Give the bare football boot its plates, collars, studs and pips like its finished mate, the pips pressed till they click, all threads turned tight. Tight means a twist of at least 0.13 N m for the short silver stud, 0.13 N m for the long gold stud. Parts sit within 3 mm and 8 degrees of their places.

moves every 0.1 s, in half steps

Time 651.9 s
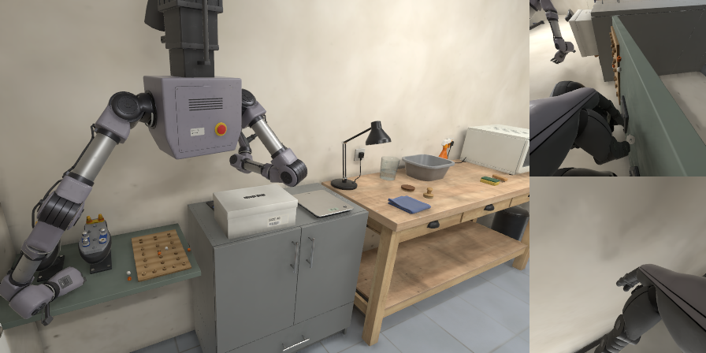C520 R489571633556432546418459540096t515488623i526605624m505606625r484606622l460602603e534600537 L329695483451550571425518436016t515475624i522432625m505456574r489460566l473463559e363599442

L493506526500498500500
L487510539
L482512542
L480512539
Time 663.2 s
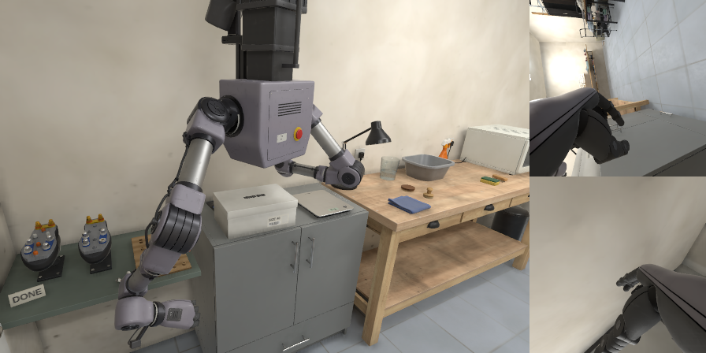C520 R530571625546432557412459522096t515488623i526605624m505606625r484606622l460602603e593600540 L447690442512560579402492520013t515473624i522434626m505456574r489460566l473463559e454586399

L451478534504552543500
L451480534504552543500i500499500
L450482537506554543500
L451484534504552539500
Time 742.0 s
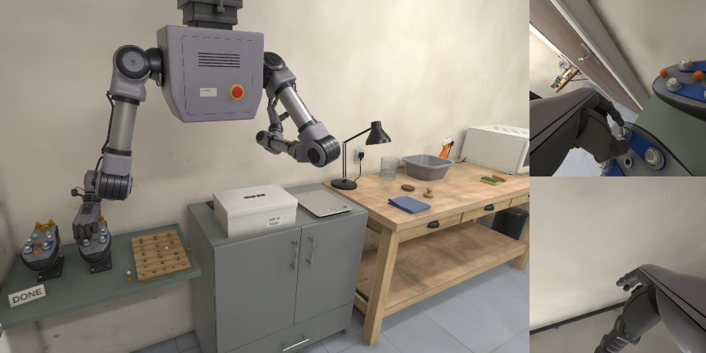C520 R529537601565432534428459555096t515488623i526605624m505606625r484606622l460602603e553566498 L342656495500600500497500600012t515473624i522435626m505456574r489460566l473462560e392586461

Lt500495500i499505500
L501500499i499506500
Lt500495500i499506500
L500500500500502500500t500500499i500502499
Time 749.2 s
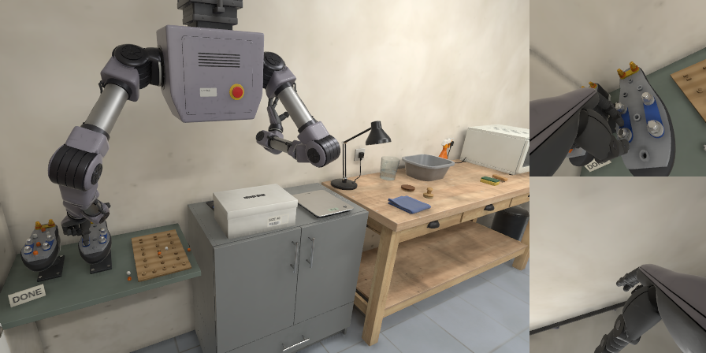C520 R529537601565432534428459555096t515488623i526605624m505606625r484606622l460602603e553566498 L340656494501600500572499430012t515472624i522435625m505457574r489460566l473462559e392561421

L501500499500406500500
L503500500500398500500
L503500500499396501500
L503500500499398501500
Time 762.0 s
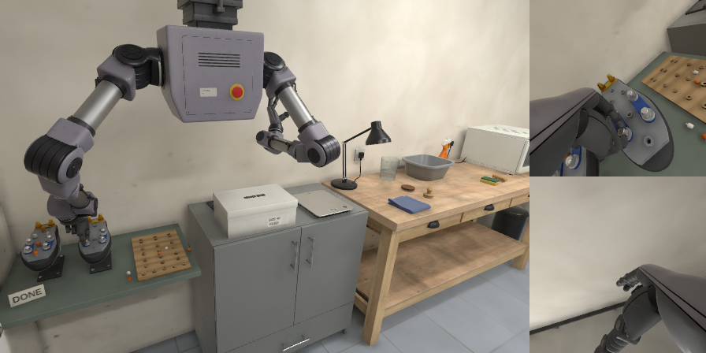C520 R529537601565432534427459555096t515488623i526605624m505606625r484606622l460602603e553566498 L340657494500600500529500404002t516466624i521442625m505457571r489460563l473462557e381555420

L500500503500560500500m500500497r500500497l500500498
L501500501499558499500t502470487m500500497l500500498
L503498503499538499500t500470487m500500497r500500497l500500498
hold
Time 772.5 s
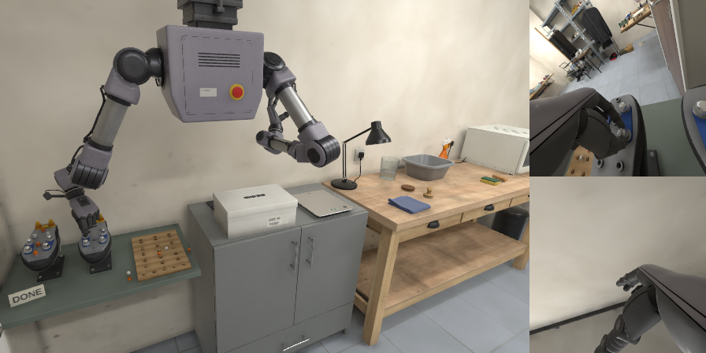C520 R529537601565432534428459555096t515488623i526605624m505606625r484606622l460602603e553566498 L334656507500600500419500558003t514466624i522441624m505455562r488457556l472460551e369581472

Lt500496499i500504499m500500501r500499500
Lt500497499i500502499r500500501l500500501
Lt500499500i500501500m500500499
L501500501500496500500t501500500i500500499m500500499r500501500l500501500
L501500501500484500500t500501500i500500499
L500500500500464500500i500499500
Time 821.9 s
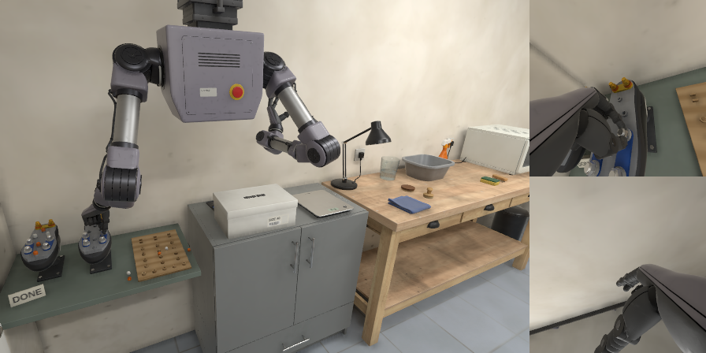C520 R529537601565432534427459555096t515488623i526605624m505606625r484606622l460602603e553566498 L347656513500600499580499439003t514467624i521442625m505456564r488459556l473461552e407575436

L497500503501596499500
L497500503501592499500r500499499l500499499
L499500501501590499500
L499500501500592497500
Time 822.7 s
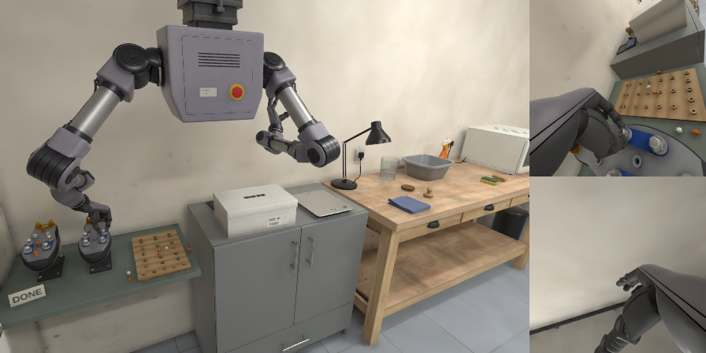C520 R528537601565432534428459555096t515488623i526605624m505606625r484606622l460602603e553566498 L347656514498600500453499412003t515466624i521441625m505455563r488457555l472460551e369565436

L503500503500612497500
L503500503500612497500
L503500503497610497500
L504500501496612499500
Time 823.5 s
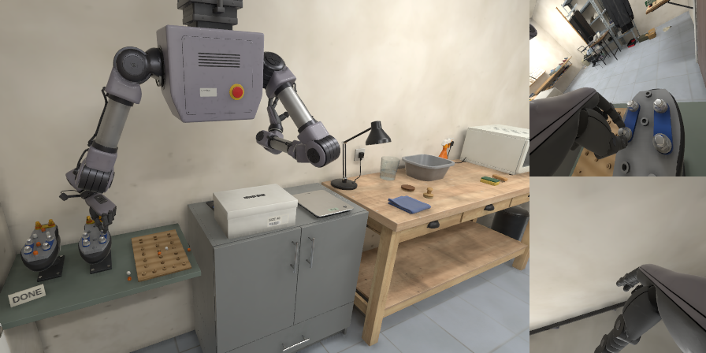C520 R529537601565432534428459555096t515488623i526605624m505606625r484606622l460602603e553566498 L348656514500600501409500541003t515466624i521441625m505455563r488457555l472460551e375583469

L501500501497504500500
hold
hold
Lt503490497i499510497
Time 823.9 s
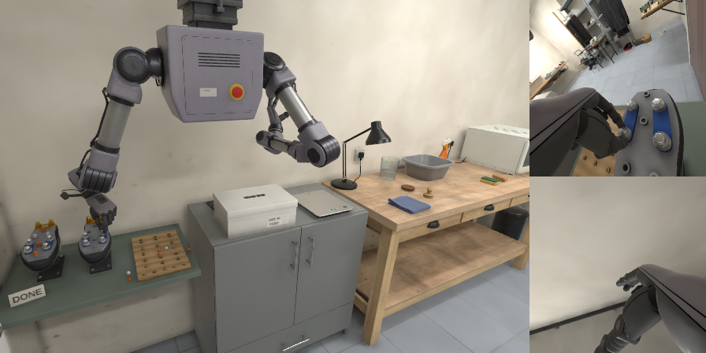C520 R529537601565432534428459555096t515488623i526605624m505606625r484606622l460602603e553566498 L348656514500600500410500543003t515466624i521441625m505455563r488457555l472460551e376584471

L500500500500498500500t501496499i500503499
L500500500500486500500t500501500i500499500
L500500500500470500500
L499500501500440500500t500501500
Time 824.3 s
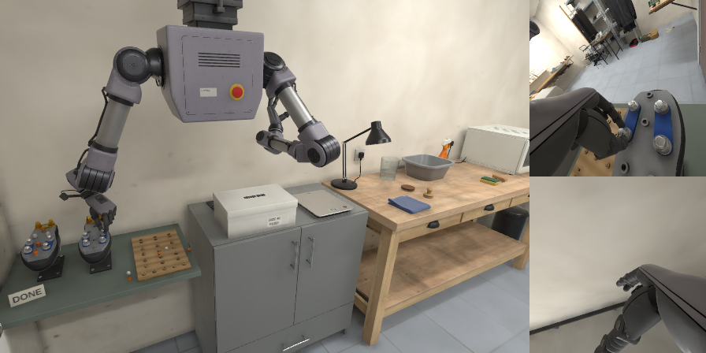C520 R529537601565432534427459555096t515488623i526605624m505606625r484606622l460602603e553566498 L348656514500600500406500533006t515468624i522440625m505455563r488457555l472460551e374583468

L497500500501412501500t500501500i500499500
L496500499503396500500t500503500i500497500
L497500500501394499500t500504500i500496500
L497500500501392499500
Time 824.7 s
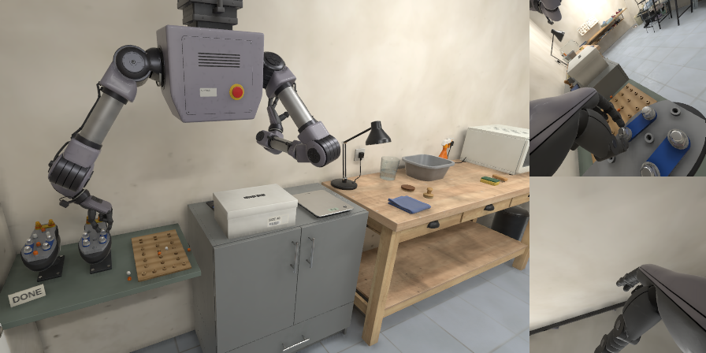C520 R529537601565432534427459555096t515488623i526605624m505606625r484606622l460602603e553566498 L348656515499600499407499464010t514471624i522437625m505455563r488457555l472460551e367573451

L497500497503396500500i500499500m500501504r500501503l500501503
L497500497503396500500m500502507r500503506l500501504
L497500497503394500500m500502507r500502508l500501504
L499500499503396500500m500500506l500501505
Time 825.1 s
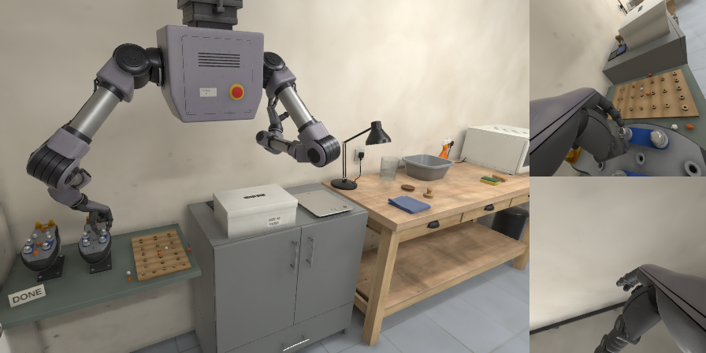C520 R529537601565432534427459555096t515488623i526605624m505606625r484606622l460602603e553566498 L347656514500600499458499409011t514472624i522435626m505457569r489460561l473461555e369564435

L501500499501402501500m500499504r500500504
L501498499501406501500t501500500i500499500m500499503r500500503l500501503
L501498499503406503500
L501500496501408504500m500500501
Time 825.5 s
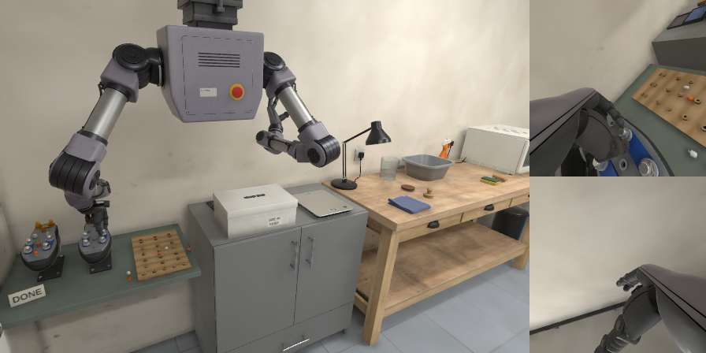C520 R529537601565432534428459555096t515488623i526605624m505606625r484606622l460602603e553566498 L347656514501600499527499404012t515472624i522435626m505456574r489460566l473462559e388568430

L503500497500410503500l500500501
L503502497500408503500
L501502499500402503500
L503500500499394501500
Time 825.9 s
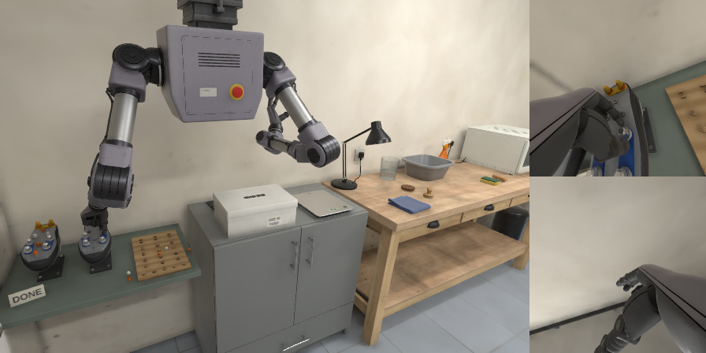C520 R529537601565432534428459555096t515488623i526605624m505606625r484606622l460602603e553566498 L347656513501600500582499442012t515472624i522435626m505456574r489460566l473462560e407575436

L501498501499394501500
L501500501500394503500
L503500500499394501500
L504500499497394500500
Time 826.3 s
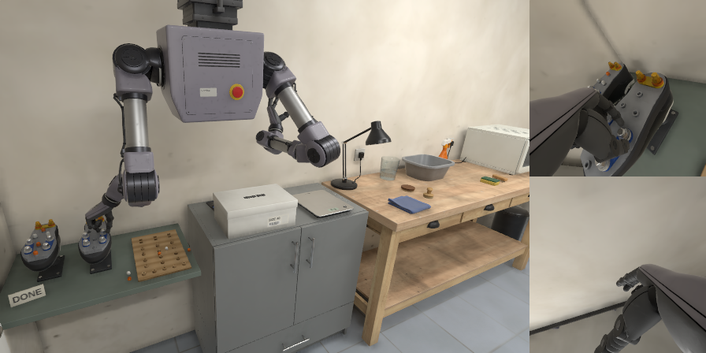C520 R529537601565432534428459555096t515488623i526605624m505606625r484606622l460602603e553566498 L348656513501600501599499516012t515472624i522435626m505456574r489460566l473462560e417583452

L503498500497396500500
L503498500497394500500
L503498503497392500500
L501500504497394500500
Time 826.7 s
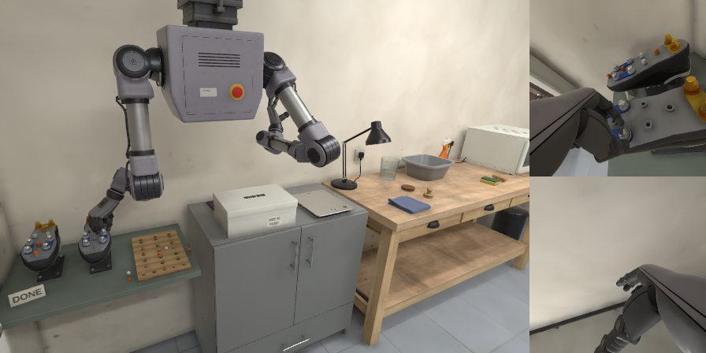C520 R529537601565432534427459555096t515488623i526605624m505606625r484606622l460602603e553566498 L348656513500600502559498581012t515472624i522435626m505456574r489460566l473462560e412589470

L501500501497396500500
L501498501496406499500
L500496503497446497500
hold
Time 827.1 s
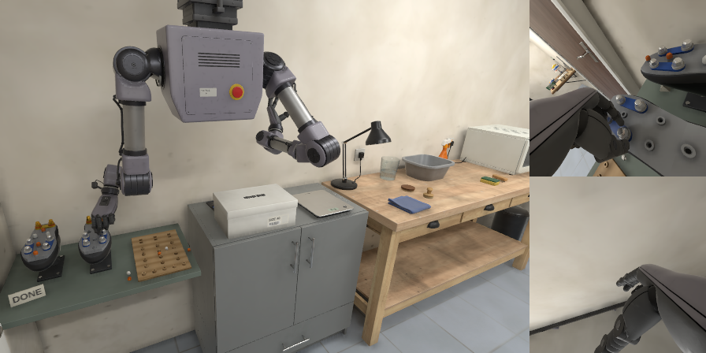C520 R528537601565432534427459555096t515488623i526605624m505606625r484606622l460602603e553566498 L348656514500600501502499600012t515472624i522435626m505456574r489460566l473462560e401590479

L501500499499498499500
hold
hold
hold
Lt500498500i500502500
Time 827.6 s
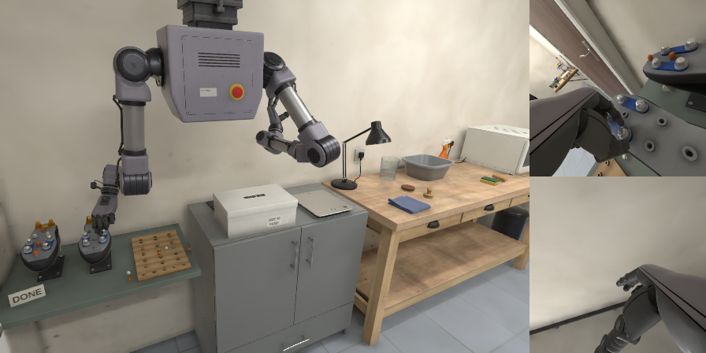C520 R529537601565432534428459555096t515488623i526605624m505606625r484606622l460602603e553566498 L349656513500600500501500600012t515472624i522435626m505456574r489460566l473462560e400590479

Lt500495500i500505500
hold
Lt500496500i500505500
L500500500500502500500t500496500i500505500
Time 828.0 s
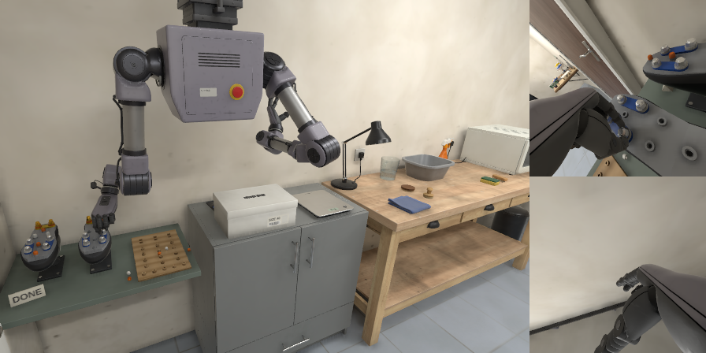C520 R529537601565432534428459555096t515488623i526605624m505606625r484606622l460602603e553566498 L349656513500600500501500600005t515468625i522439626m505456574r489460566l473462560e400590479

L500500500500508500500t500498499i500503499
L499500499500530500500t500493498i499508497m500500499r500500498l500500498
L499500499500556500500t501487496i499512495m500500497r500500497
L500500497500580500500t502486496i499513495r500500497l500500497
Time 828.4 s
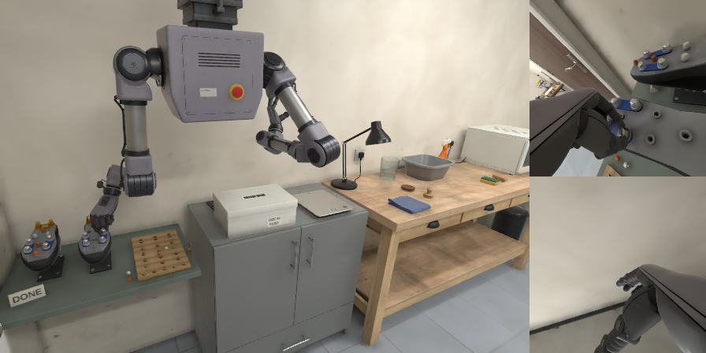C520 R529537601565432534428459555096t515488623i526605624m505606625r484606622l460602603e553566498 L348656513501600500530500596003t514466624i522441625m505456572r489460564l473462558e404590477

L500500497501596501500t502486495i499514495m500500497r500500497
L497500497501604501500m500500497r500500497l500500498
L497500497501602501500m500500497r500500497l500500498
L497500497501606501500t503486496i499513495m500500497r500500497l500500498
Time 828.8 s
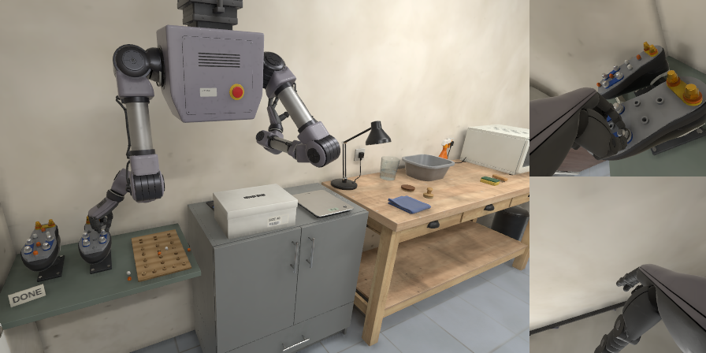C520 R529537601565432534428459555096t515488623i526605624m505606625r484606622l460602603e553566498 L348656513501600500587499550003t514467624i521442625m505456568r489460560l473462555e415587464

L499500499501604501500
L497500500501606501500m500500497r500499497l500499498
L497500500500602500500
L497500500500604500500m500500497l500499498
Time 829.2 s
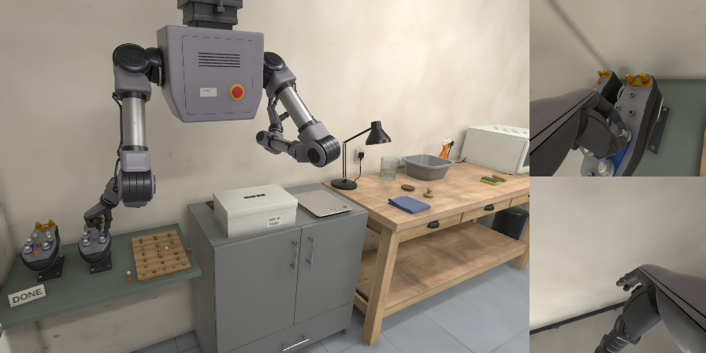C520 R529537601565432534427459555096t515488623i526605624m505606625r484606622l460602603e553566498 L348656513500600499597499476003t514467624i521442625m505456565r488459557l473461553e415581446

L497500500503606500500m500499498r500499499l500499498
L497500500503600500500
L497500500501596499500
L497500503501594499500
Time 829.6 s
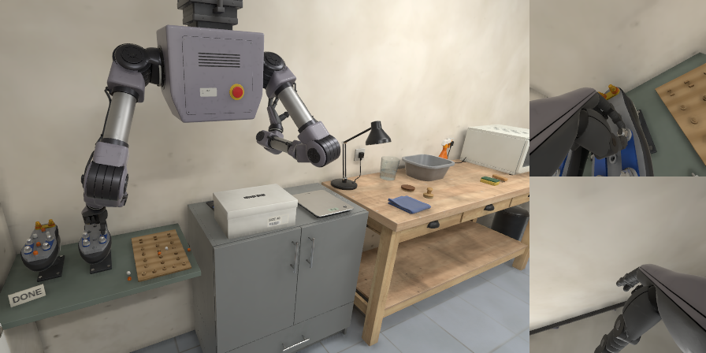C520 R529537601565432534427459555096t515488623i526605624m505606625r484606622l460602603e553566498 L347656513500600499556500417003t514467624i521442625m505455563r488458556l472461551e402573433

L497500503501592499500
L499500501501592499500
L500500503500596497500
L500500503500582497500
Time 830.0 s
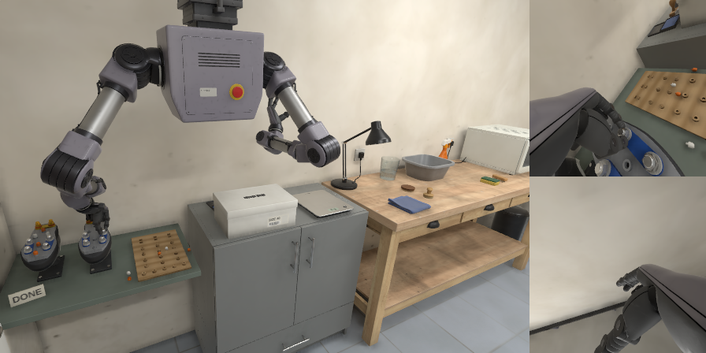C520 R529537601565432534428459555096t515488623i526605624m505606625r484606622l460602603e553566498 L347656514499600500493500400004t515467624i521442625m505455563r488458556l472461551e381566430

L500498503500546497500
hold
hold
Lt501487496i499511496r500499500l500499500
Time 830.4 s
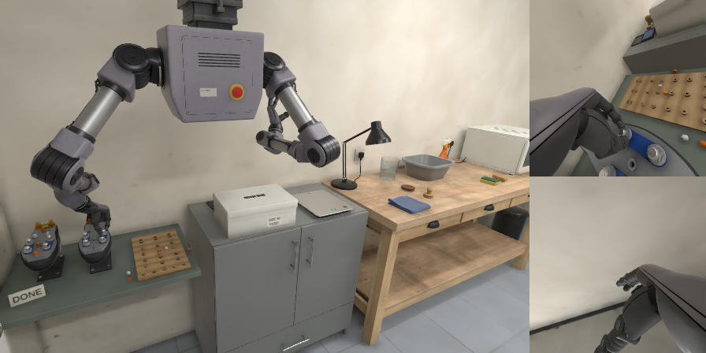C520 R529537601565432534428459555096t515488623i526605624m505606625r484606622l460602603e553566498 L347656514500600500481500402004t516467624i521442625m505455563r488458556l472461551e374564432

L499500501500498500500t501495499i500505499
L500500500500486500500t500501500i500499500r500501500l500501500
L500500500500470500500r500501500l500501500
L499502499500446500500
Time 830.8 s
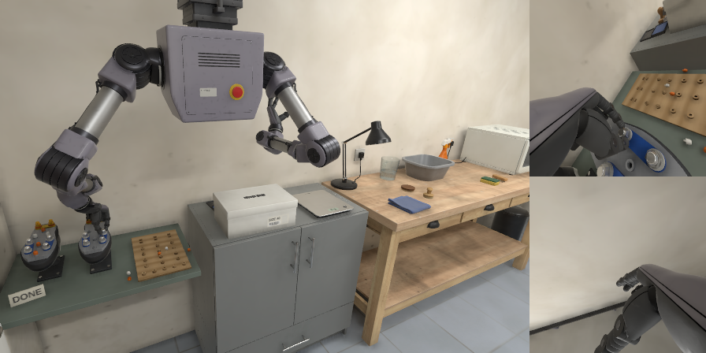C520 R529537601565432534428459555096t515488623i526605624m505606625r484606622l460602603e553566498 L347656514500600500497500400007t516469625i522440625m505455563r488458556l472461551e377565431

L500502497500426500500t500501500i500499500
L503500497500416500500t500502500i500497500
L503500497501412501500t500504500i500496500
L501502499500414503500
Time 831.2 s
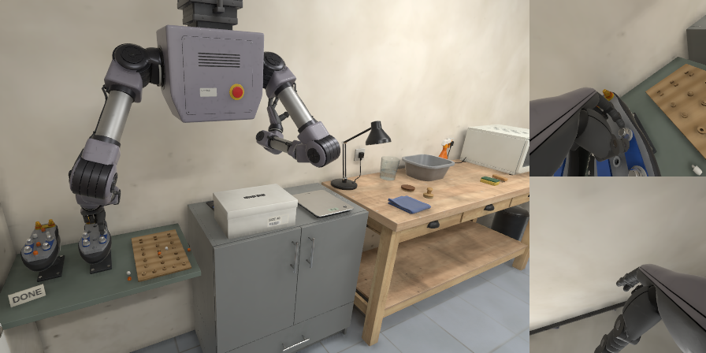C520 R529537601565432534428459555096t515488623i526605624m505606625r484606622l460602603e553566498 L347656513501600500554500416011t515472625i522437625m505455563r488458556l472461551e396571431

L503502497499414501500m500500502r500500502l500500501
L501500499500412500500m500501505r500501505l500501504
L501500499500418503500t500499500i500499500m500500506r500501505l500501505
L501500499500448503500m500500506r500501506l500501505
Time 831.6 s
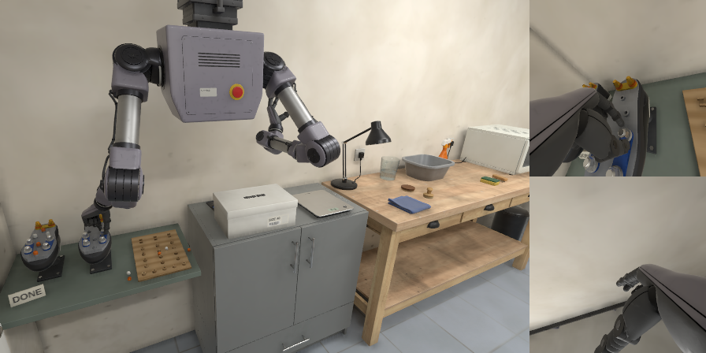C520 R529537601565432534428459555096t515488623i526605624m505606625r484606622l460602603e553566498 L347656513500600500592500460012t515472625i522435626m505456569r489459561l473462556e410577439

Lm500500505r500501505l500501504
Lm500501504
L500502500r500500502l500500502
hold
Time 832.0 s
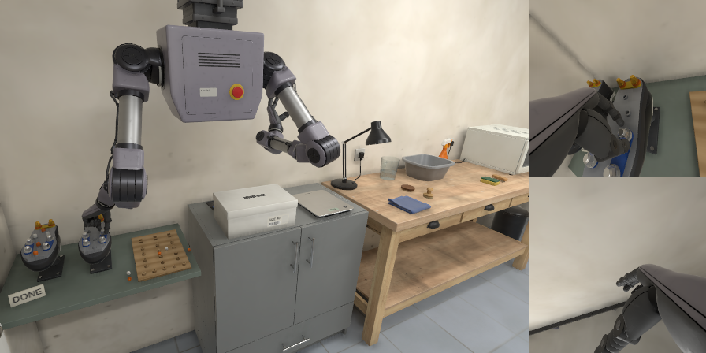C520 R529537601565432534428459555096t515488623i526605624m505606625r484606622l460602603e553566498 L347656513500600500593500464011t516472625i522435626m505457574r489460566l473462559e412578441

Lm500500501
hold
hold
L500500500500526500500t500496500i500503500
L499500501500548500500t499494500i499505500
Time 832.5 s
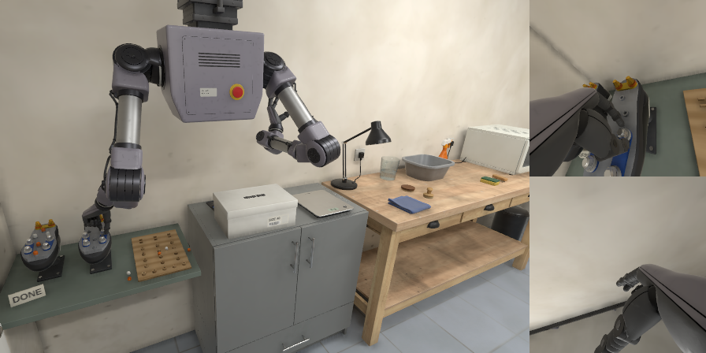C520 R529537601565432534427459555096t515488623i526605624m505606625r484606622l460602603e553566498 L347656513500600500588500453009t516470625i522436626m505457574r489460566l473462559e411577439

L497498497500536500500
Lt500499500i500505500
L501500501500504500500i499505500
L499500501500506500500t501493498i500505498
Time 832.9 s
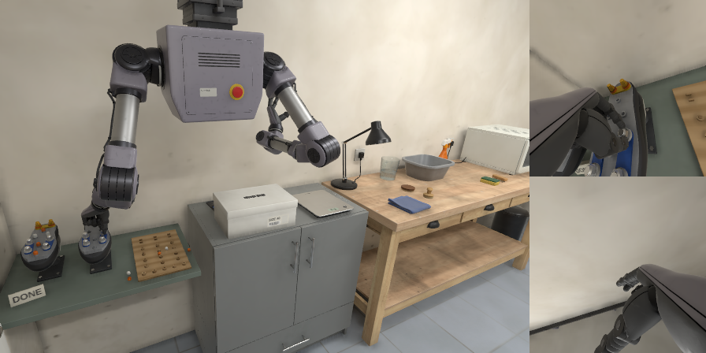C520 R529537601565432534428459555096t515488623i526605624m505606625r484606622l460602603e553566498 L347656513500600500582500442005t515469625i521441626m505457574r489460566l473462559e408575436

L499502501500528500500t502481494i499515494m500500497r500500498l500500498
L500502500500556500500t503470488i498524488r500500497
L499500501500576500500t504467485i498527485m500500497r500500497l500500497
L499500501499584499500t504468486i498528485m500500497r500500497
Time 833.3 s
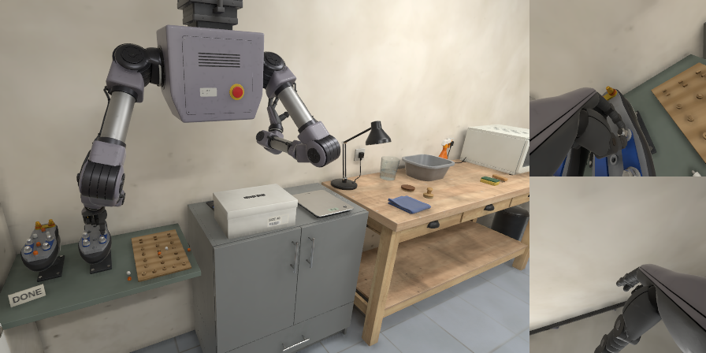C520 R529537601565432534427459555096t515488623i526605624m505606625r484606622l460602603e553566498 L347656513500600500551500414002t514466624i521442625m505457571r489460563l473462557e400572432

L497500503499592499500t505469486m500500497r500500497l500500498
L499500501500594500500m500500497r500500497l500500498
L500500503500582500500m500500497r500499497l500500498
L500500503500548497500
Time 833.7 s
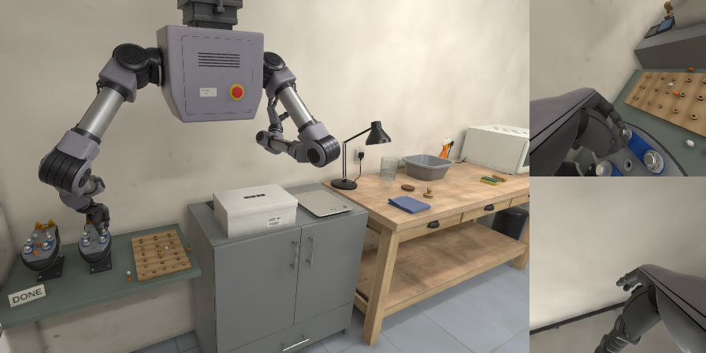C520 R528537601565432534428459555096t515488623i526605624m505606625r484606622l460602603e553566498 L347656514499600500493500400002t516466625i521442625m505456567r488459559l473462554e379565430

L500500500500516497500m500500497r500499497l500499498
L500500500
hold
L501500501500508500500t502468486m500499498r500499499l500499498
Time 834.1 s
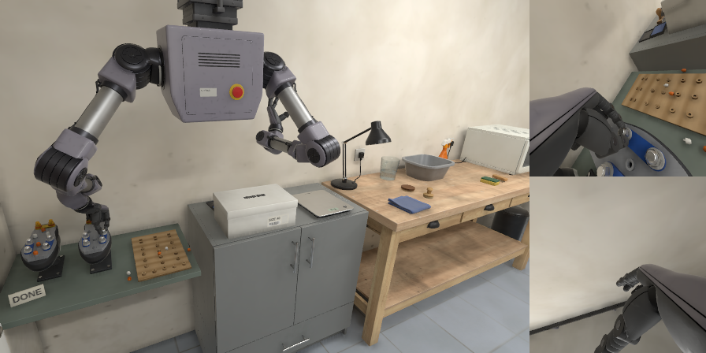C520 R529537601565432534428459555096t515488623i526605624m505606625r484606622l460602603e553566498 L347656514500600500490500400002t516466625i521442625m505456565r488458556l473461553e377565431

L501500501500530500500
L501500501500542500500
L501500501500528500500
hold
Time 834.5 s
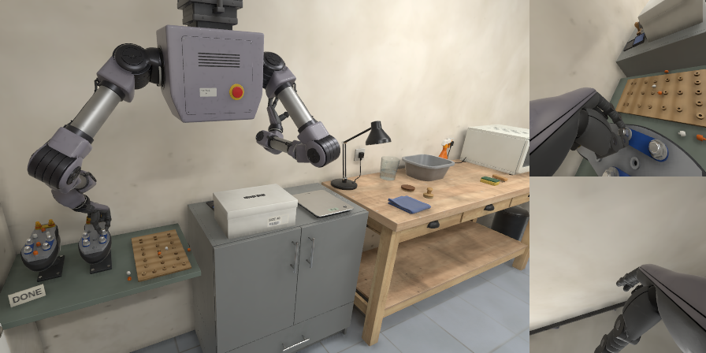C520 R528537601565432534428459555096t515488623i526605624m505606625r484606622l460602603e553566498 L347656514499600500470500405003t516467625i521442625m505455563r488457556l472461551e372564433

hold
L501500501499526499500
L501500501499544499500
L499500501500536500500
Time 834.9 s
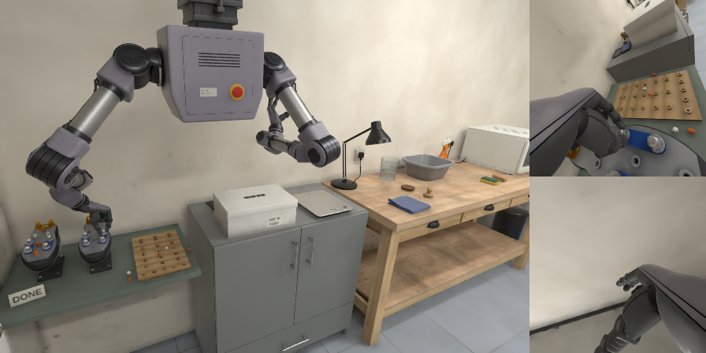C520 R529537601565432534427459555096t515488623i526605624m505606625r484606622l460602603e553566498 L348656513500600499453500412002t515466624i521442625m505455563r488457556l472461551e369564435

hold
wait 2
Lt501484494i499514494
L496498507501498501500t500501500i500501500
L496492507501486501500i500499500
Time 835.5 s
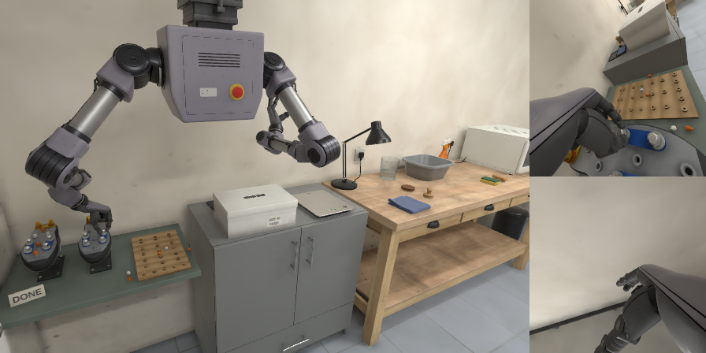C520 R529537601565432534427459555096t515488623i526605624m505606625r484606622l460602603e553566498 L348656514500600500450500413004t516467625i521442625m505455563r488457556l472461551e368564436

L496484504500470500500
L494476500499446501500t499499500i500499500
L497472497499426501500i500499500
L500478500501414501500t500505500i501495500m500501505r500501504l500501503
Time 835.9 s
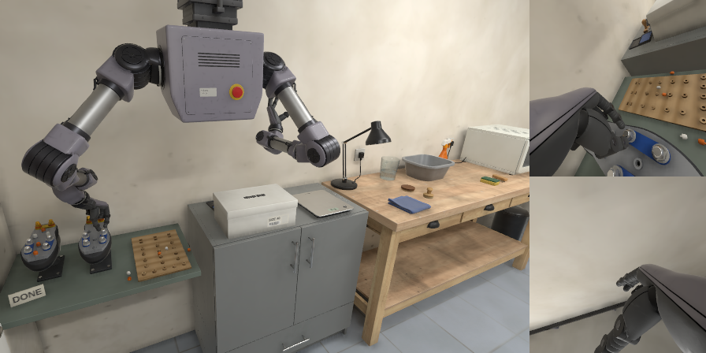C520 R529537601565432534428459555096t515488623i526605624m505606625r484606622l460602603e553566498 L347652514500600499484499401005t515468625i522440625m505455563r488457556l472461551e372561429

L497486508503406500500m500500506r500501505l501502505
L493494518503402500500m500500506r500501505l500501506
L487498527501398501500i500498500m500500506r500501505l500501505
L480498537500396503500m500501505r500501505
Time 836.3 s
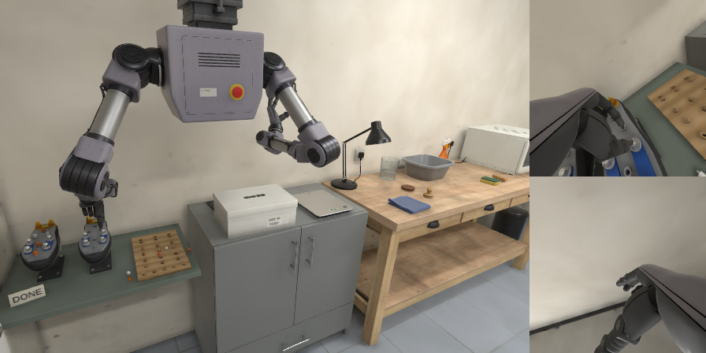C520 R529537601565432534428459555096t515488623i526605624m505606625r484606622l460602603e553566498 L345650517501600500553499415012t515472625i522436625m505456571r489459562l473462557e394570431

L476498544500396503500r500501504l500500502
L471498551500394503500
L471500553499396501500
L471498553499396501500
